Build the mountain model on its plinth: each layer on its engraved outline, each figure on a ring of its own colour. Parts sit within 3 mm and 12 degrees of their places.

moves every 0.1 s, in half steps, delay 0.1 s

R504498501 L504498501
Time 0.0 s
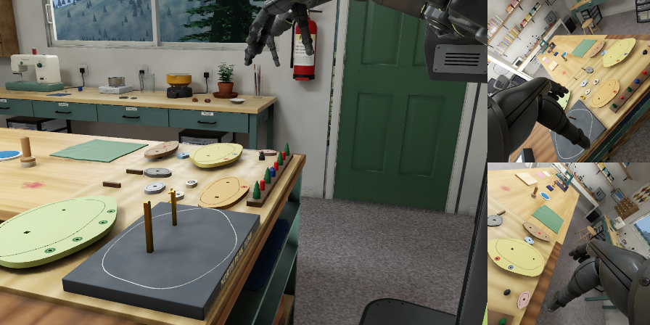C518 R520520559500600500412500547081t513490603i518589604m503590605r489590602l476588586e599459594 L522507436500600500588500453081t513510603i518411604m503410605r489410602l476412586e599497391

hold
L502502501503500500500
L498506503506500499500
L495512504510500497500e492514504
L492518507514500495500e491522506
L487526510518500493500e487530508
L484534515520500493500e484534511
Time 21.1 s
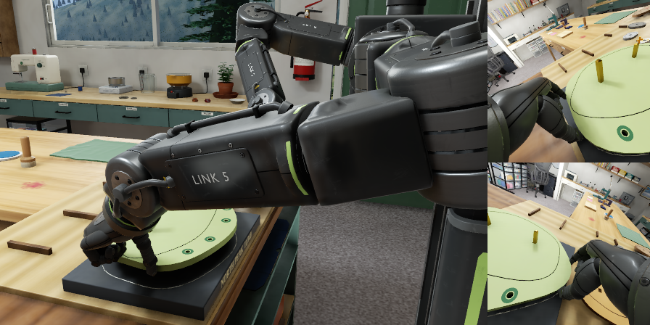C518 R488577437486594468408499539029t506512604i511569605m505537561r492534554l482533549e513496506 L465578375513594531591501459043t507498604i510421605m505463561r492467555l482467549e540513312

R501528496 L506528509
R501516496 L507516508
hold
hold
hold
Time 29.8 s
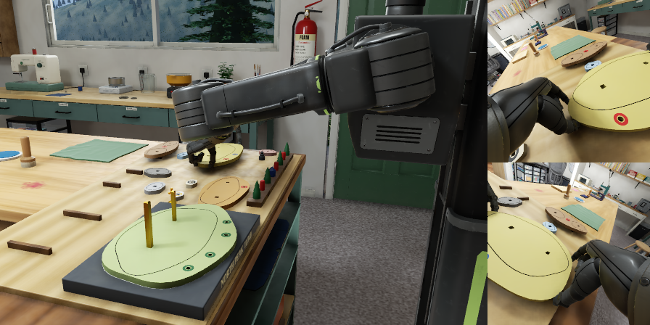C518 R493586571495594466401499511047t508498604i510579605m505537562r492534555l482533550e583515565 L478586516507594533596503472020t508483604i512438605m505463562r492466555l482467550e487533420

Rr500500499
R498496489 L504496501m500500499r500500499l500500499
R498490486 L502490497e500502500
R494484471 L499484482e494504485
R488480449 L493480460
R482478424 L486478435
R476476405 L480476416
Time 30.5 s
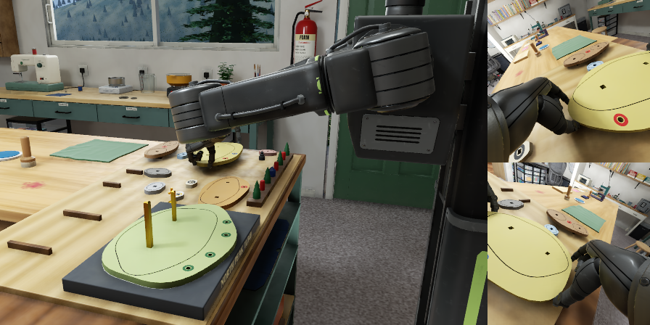C518 R492584568495594466401499511048t507497604i511578605m505537561r492534554l482533549e584515565 L477584514507594533596502472021t508483604i511437606m505463561r492466554l482467549e486533417

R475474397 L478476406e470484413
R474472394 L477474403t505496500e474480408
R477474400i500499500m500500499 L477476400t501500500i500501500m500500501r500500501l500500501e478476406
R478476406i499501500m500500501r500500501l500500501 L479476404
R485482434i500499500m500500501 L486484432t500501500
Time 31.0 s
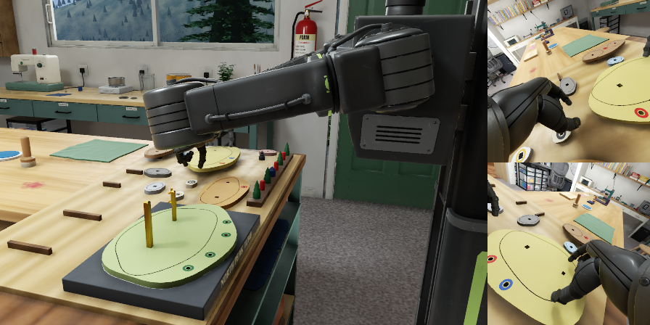C518 R486579548496594466401499511043t513501605i513576606m505537561r492534554l482533549e581511565 L472579495507594534596503472016t512480604i513440605m505464561r492466554l482467549e480530398

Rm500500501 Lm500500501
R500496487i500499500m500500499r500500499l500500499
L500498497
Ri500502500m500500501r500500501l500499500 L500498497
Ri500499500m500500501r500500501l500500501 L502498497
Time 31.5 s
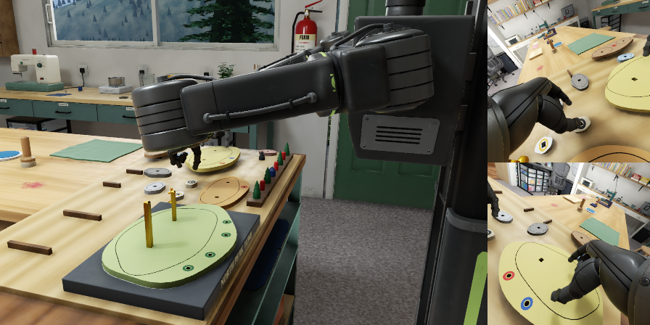C518 R484577540496594466401499511042t513501605i513575606m505537561r492534554l482533549e578510565 L470578487507594534596503472017t512481604i513440605m505464562r492466555l482467550e479529390

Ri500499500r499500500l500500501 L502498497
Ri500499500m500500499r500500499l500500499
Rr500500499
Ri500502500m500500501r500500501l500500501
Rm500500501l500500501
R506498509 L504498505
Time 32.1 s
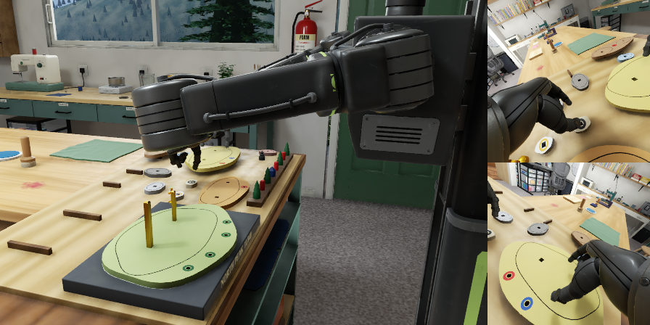C518 R484577540496594466401499511042t513501605i513576606m505537562r492534555l482533550e578510565 L470578487507594534596502472017t512481604i513440605m505464562r492466555l482467550e479528390

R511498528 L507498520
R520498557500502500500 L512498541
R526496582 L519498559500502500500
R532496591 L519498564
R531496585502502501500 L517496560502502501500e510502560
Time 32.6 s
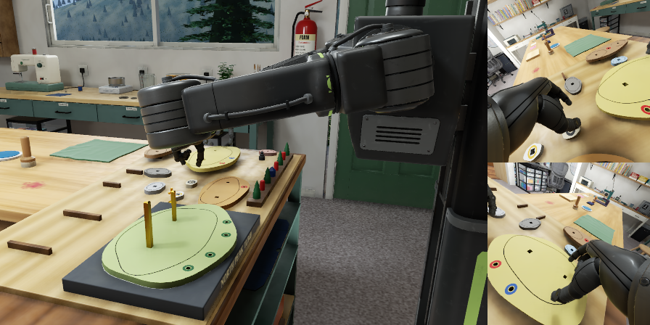C518 R487577551495594466401499511043t513501605i513577606m505537562r492534556l482533550e582511565 L472577494508594533596502471017t512481604i513440605m505464562r492466555l482467550e480529396

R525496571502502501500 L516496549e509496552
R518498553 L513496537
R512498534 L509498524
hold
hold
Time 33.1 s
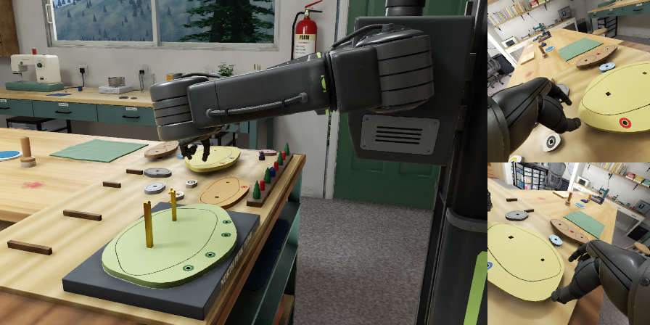C518 R492577564495594466401499512043t513501605i513577606m505537562r492534556l482533550e587513565 L475577504508594534596503471017t512481604i513440605m505464562r492466555l482467550e481529407

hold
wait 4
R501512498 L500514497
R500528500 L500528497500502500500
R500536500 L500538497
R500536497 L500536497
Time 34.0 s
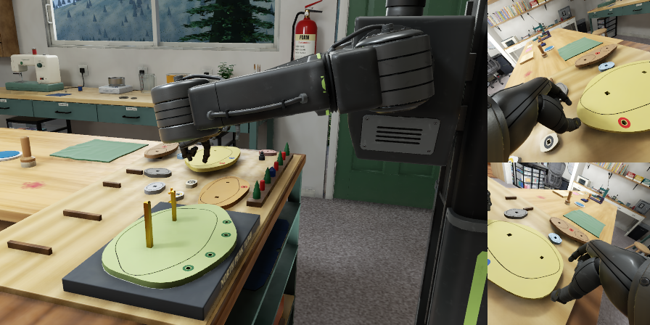C518 R492579565495594466401499512043t513501605i513577606m505537562r492534556l482533550e586514565 L475579504508594534596503471017t512481604i513440605m505464562r492466555l482467550e482531407

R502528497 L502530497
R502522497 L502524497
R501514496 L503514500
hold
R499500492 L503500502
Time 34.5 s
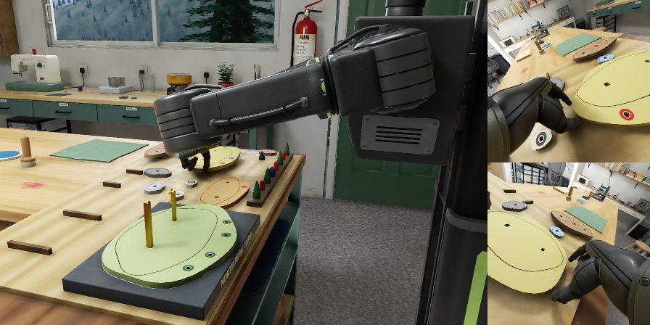C518 R492586565495594466401499512043t513501605i513577606m505537562r492534556l482533550e584515565 L475586504508594534595503470017t512481604i513440605m505464562r492466555l482467550e483534407

R500498490 L504498505
R500496487 L504498508
R498496486e492492501 L504498511
R498498483 L506498512
R496498482 L506498512
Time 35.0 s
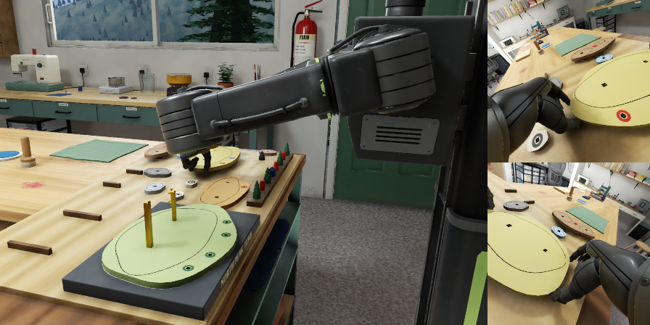C518 R491586563495594466401499512043t512501605i512577606m505537562r492534556l482533550e584515565 L475586506508594534595503470017t512481604i512440605m505464562r492466555l482467550e483535409

Rt502501500
Lt504499501
R500498490t505504500i502498500 Lt505498501i501503500
Lt506497500i502504499
Ri503497500 Lt507496500
Rt506505501 Lt508496500i502505499
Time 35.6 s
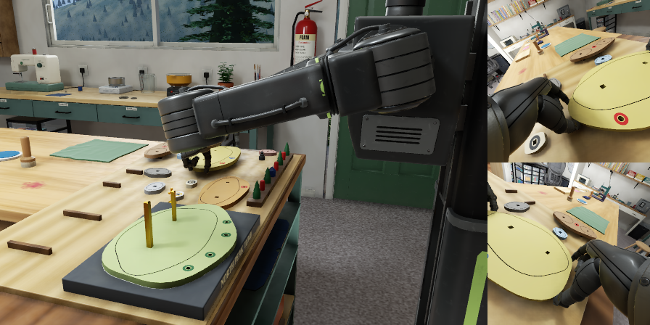C518 R491586562495594467401499513046t508499603i510578605m505537562r492534556l482533550e584514565 L475586507508594533595503470020t509483605i512438605m505464562r492466555l482467550e484535410

R498494489t507506501i504496501 L504496501
R498490486t507507501 L504490498t508495500
R494484471t507508501i504495501 L499484484t509495499i502506499e493486490
R489480452t508509501i505495501 L495480464t509494499i502506500
R483478430 L489478442t510494499
R479476414t509510501i505494501 L485476426t510493499i502507500
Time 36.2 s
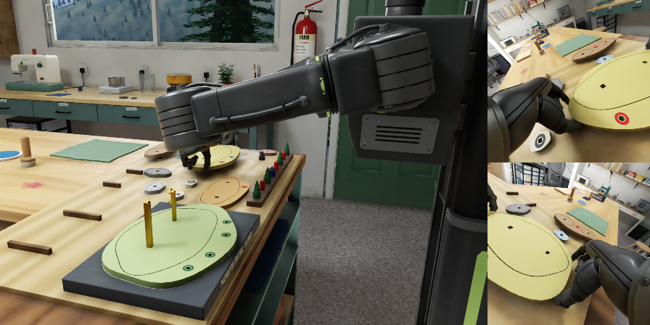C518 R490584559494594467401499513046t508499603i511578605m505537562r492534556l482533550e584513565 L475584504508594533595503470020t510484605i512439605m505464562r492466555l482467550e483533407

R476476405t509510502i504494502 L482474420t510492499
R477474400t510511502i504493502e472492497 L482474417i502507499e487480420
R477474400t511511502e467492498 L482476417500500500500t510491499e490476420
R477474400t511510501i504492501e461490496 L482476417e494476418
R475474399t512511501e455486494 L480474416t511490498i502507498e499478417
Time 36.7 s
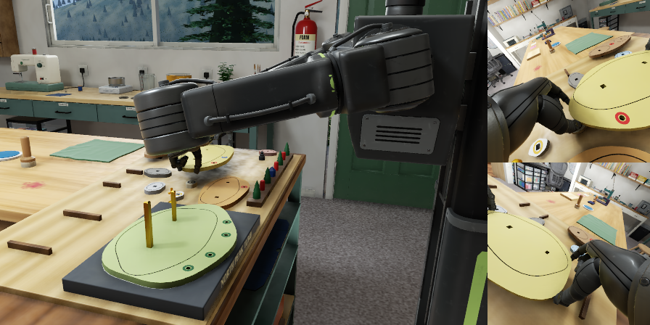C518 R485580542495594467401499513045t508500604i512579605m505537562r492534556l482533550e580511565 L470580486507594533595503470020t511484605i512439606m505464562r492466555l482467550e479530390

R475474397t512511500 L480474413501500498500i502508498e504478414
R474472391i504491501 L479472407t511489498e510476406
R472470384 L477472400t512489498e518474399
R470468376t512512501i504490501 L477470393i502509499e527474393
R468466369t512513501 L473466385t512488498e537472390
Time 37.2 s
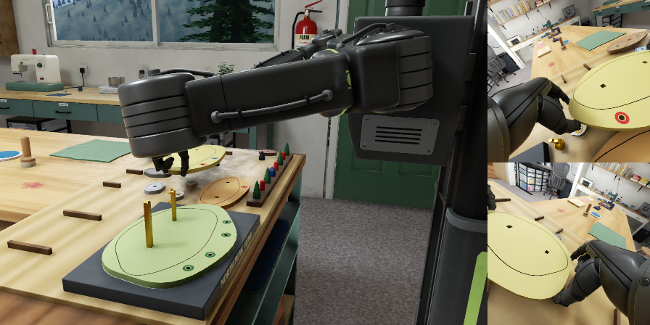C518 R480574522495594467401499513045t509500604i512579605m505537562r492534556l482533550e570508563 L465575466507594533596503471019t511483604i513439605m505464562r492466555l482467550e481524369

R467466363i504490501 L473466383e545466389
R465466362499498502500t511513501i504490501 L472466380
R465466362i504489501 L472464380t513488498i502510498
R468466362 L472466380i502511498
R468464362e399488435 L472464380t513487498
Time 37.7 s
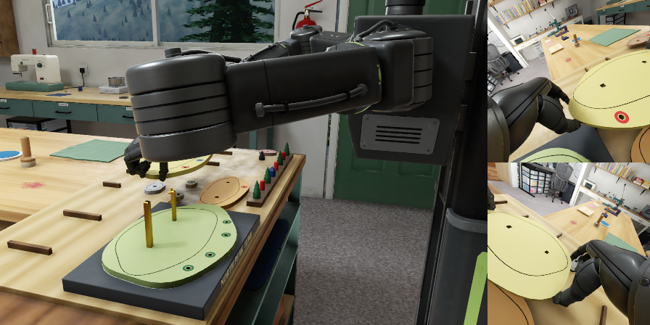C518 R473568496495594467401499512045t509500604i513578605m505537562r492534556l482533550e552506557 L458568440507594533596503471019t511482604i513438606m505464562r492466555l482467550e491518344

R468464362i504489501e400484426 L472466380500498500500i502511498
R469464365t510513501e405482420 L473466383t513487497
R469466370497498500500t510514501i504488501e412488414 L475466389t514486497i502512498
R474468381e425488420 L477468400
R478474396t510514501e439488427 L480472416
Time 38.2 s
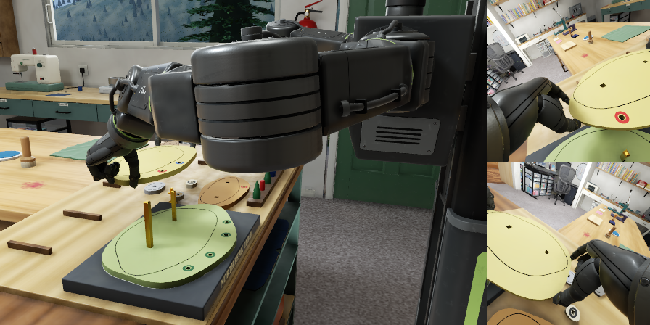C518 R465561469495594467401499512045t509500604i513578605m505537562r492534556l482533550e532502542 L451561413507594533596503472019t511482605i513439605m505464562r492466555l482467550e508514326

R483478415498498503500 L486478435t514486496
R487482433t509514501i503487501 L490482453i502513497
R493488452 L496488472t514485496
R497492470t509515501 L500492490
R500496483497498500500t509515501i504487500 Lt514485496
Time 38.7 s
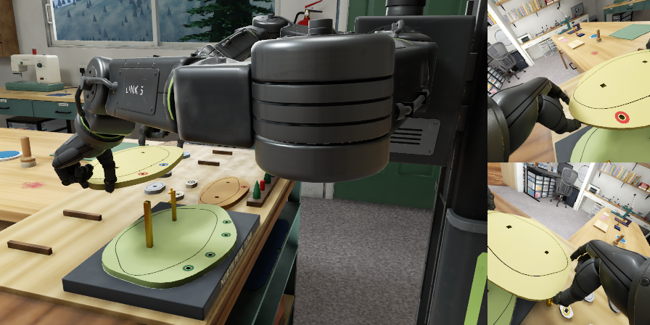C518 R461557453495594467401499512045t508500604i512577605m505537562r492534556l482533550e523500531 L447557397507594533596503472019t512482604i512440605m505464562r492466555l482467550e517513320

hold
Rt509515501 Lt515484496i502513497
Ri504487501
Lt515483496 B499501500
Rt508516501 B492505500
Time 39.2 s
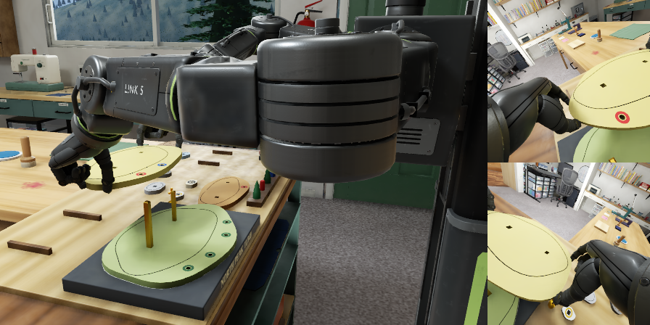C518 R461557452495594467401499512045t508500604i512577605m505537562r492534556l482533550e523500530 L447557396507594533596503472018t512483605i512440605m505464562r492466555l482467550e518513320

Ri504486501 B479512501
Ri505486501 Lt515483495 B467519501
Rt508515501i505485501 B460524501
Lt515482495i503513497 B460524501
B467519501
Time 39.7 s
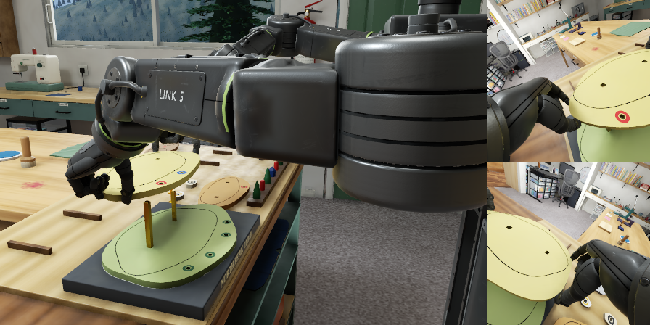C518 R473556438495594467401499512044t507501604i512578605m505537562r492534556l482533550e532500518 L459556382507594533596503472018t512482604i512440605m505464562r492466555l482467550e529513308

Ri505484501 L497502518501500498500 B480512501
hold
Rt507516501
hold
Lt514482495i501514498
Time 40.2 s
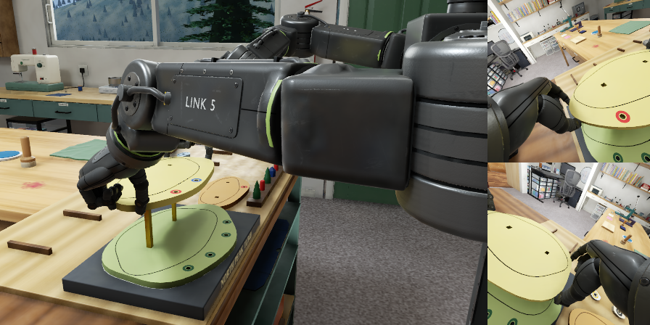C518 R477557433495594467401499512044t507501604i512578605m505537562r492534556l482533550e540501510 L463557377507594533596502472018t513482605i513440605m505464562r492466555l482467550e535513300

Lt514481495
Rt508515501i506483501
hold
Ri506483500 Li502512497
Li503512497
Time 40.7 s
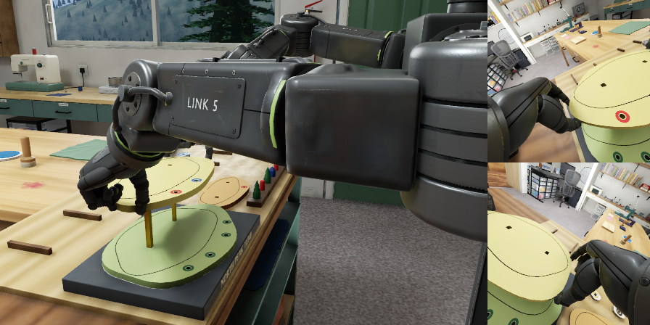C518 R478556432495594467401499512044t507501604i512578605m505537562r492534556l482533550e539500510 L464557376507594533596503472017t513482605i512441606m505464562r492466555l482467550e536513300

Ri506482500
Ri505486500
hold
Ri505488500 Lt514481494
Ri505489500 Li502512496
R503506492497496500500i505490500 L508506513501498498500
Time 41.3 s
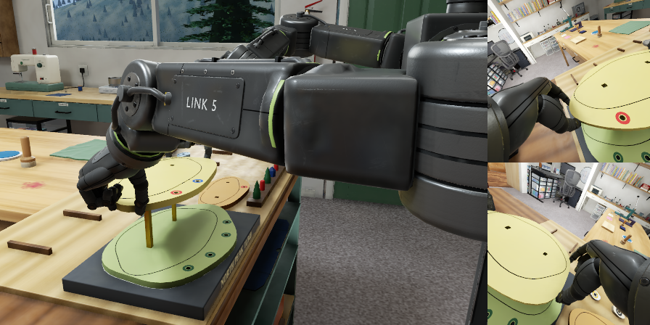C518 R478557432495594467401499512039t506503604i513572605m505537562r492534556l482533550e539500510 L464557376507594533596503472017t512482605i513441606m505464562r492466555l482467550e536513300

R502516494498494499500t509511500i505491500 L512516514
R502524494 L512522514501498498500i502512497
R503526492i504492501 L508524513501498498500t514481494
R503528490497496500500 L506526512
R503530490t510510501i505493501 L506530512t514482495
